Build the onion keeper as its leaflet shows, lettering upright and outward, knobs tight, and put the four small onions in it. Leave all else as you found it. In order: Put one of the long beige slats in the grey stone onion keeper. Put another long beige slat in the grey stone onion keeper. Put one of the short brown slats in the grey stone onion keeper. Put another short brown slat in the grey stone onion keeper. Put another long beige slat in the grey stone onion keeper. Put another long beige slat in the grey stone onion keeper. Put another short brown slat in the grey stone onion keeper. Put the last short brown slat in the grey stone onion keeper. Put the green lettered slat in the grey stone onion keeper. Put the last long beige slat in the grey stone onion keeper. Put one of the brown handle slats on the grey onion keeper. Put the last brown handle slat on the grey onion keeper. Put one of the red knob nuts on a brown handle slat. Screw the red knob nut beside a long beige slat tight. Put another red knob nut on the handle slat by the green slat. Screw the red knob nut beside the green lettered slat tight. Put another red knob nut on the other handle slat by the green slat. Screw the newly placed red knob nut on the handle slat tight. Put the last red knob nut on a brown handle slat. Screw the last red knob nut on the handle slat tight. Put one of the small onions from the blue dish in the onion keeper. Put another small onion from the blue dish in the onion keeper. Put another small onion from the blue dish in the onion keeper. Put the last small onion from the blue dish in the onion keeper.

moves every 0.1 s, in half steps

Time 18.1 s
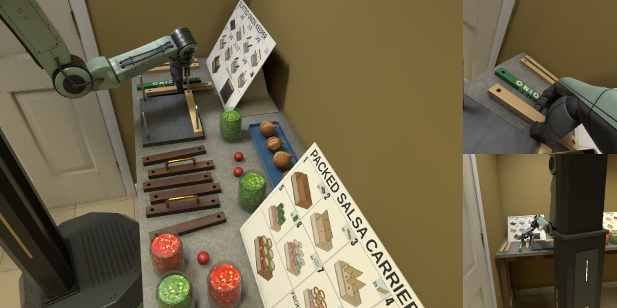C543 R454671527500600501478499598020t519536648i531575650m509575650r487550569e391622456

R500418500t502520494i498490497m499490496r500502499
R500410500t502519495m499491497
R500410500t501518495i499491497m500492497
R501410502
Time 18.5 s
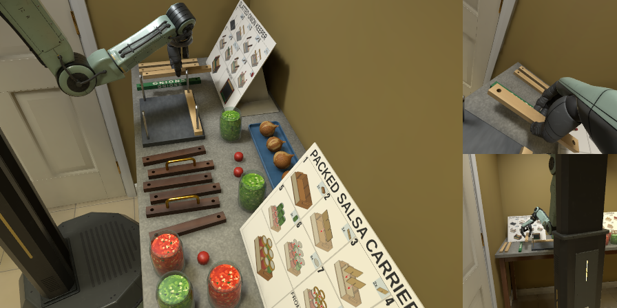C543 R454654527501600501478499598021t519535649i530575650m508575650r487552568e394621458

R501414502t502517495
R500430500i499492497
R500450500
R500472500t502518494i499491497
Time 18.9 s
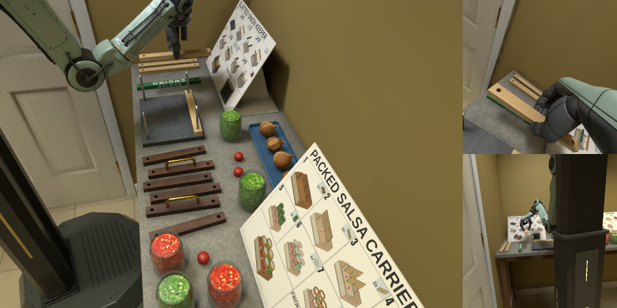C543 R454636527501600501478499598021t520535648i531575650m508575650r487552568e399619461

Rt502521494i498489497m499490496
Rt502523493
Rt502525492i498487496m499488495
B499500499
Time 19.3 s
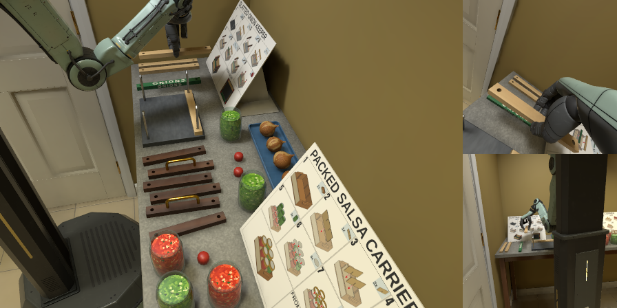C543 R454635527500600501478500598020t520536648i531575650m508575650r487552568e400619461

Rt502524492i498488496m499489495 B494500493
Rt502523493 B484500481
R498498497 B473501468
R496496493 B464501457
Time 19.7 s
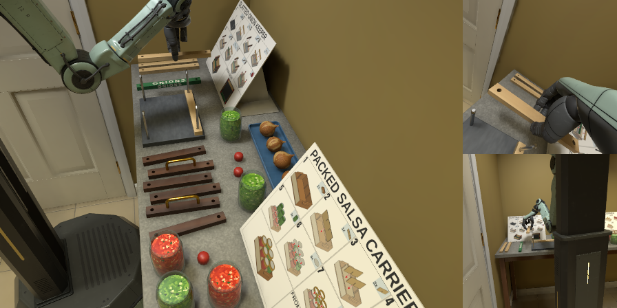C543 R454635522500600500482500598020t519535648i531575650m507575650r487552568e396619456

B458502450
B454502444
B453503444
R501500502m500490496 B454502446
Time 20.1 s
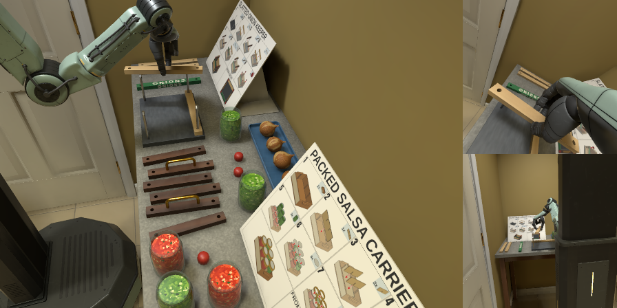C543 R447635492500600501500499600020t519535648i531575650m507575650r487552568e380619440

B459502453
B467501461
Rt502522493 B476501472
R505502504 B487501485
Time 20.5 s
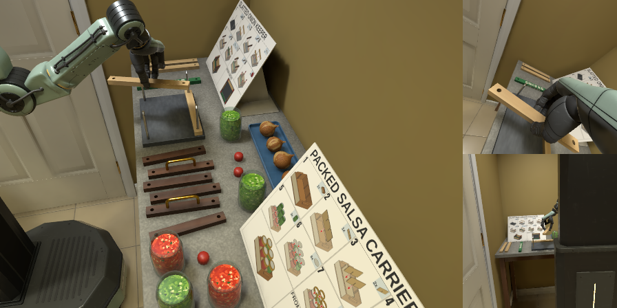C543 R440634475501600501511499599020t519535648i531575650m508575650r487552568e367619430

R503502505498500501500
hold
hold
R500500500
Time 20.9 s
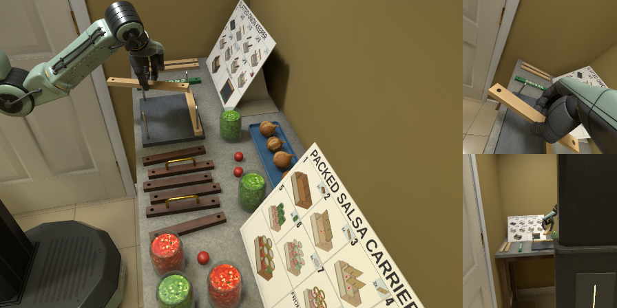C543 R440635473500600500513500599020t519535648i531575650m508575650r487552568e366619430

hold
hold
hold
hold
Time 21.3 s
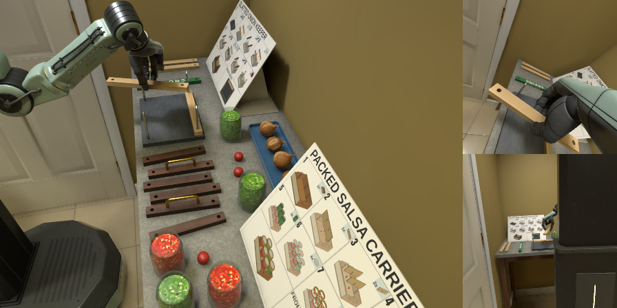C543 R439635473500600500513500599020t519535648i531575650m508575650r487552568e366619430

R498500501500510500500 B500500500
R495498503500522500500
R492498506500538500500
R491498508500552500500
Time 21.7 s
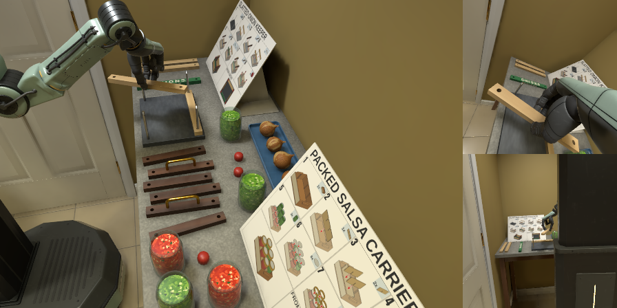C543 R439635474500600500530500596020t519535648i531575650m508575650r487552568e361621430

R489500509500558500500
R491498511500560500500
R489498509499560498500
R489500509499560498500
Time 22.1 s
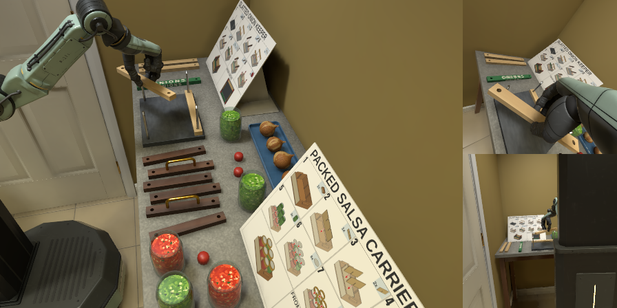C543 R436635476499600500569501572020t519535648i531575650m508575650r487552568e350623430

R489500509500560500500
R489498509500558500500
R492502510499552498500
R494508509499544498500
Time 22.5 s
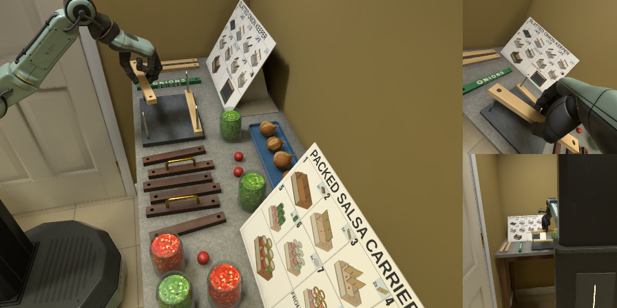C543 R435635478499600500592500540020t519535648i531575650m508575650r487552568e344624431

R494510506500528500500
R497512502500512500500
hold
hold
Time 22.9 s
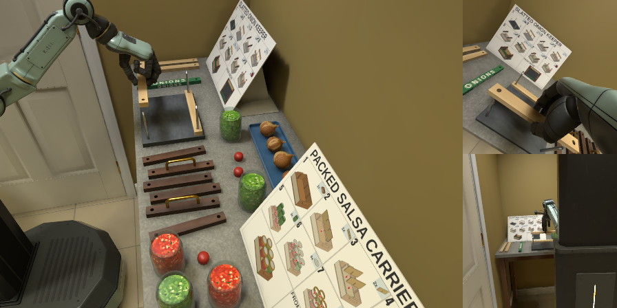C543 R434637479500600500597500523020t519535648i531575650m508575650r487552568e342624431

hold
R493510497
R487522494
R489524495502500499500
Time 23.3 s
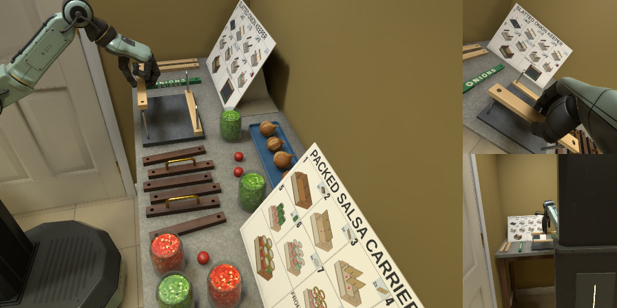C543 R432639478500600500597500523020t519535648i531575650m508575650r487552568e340625429

R496520498
R500516500
R500514500
R500512500
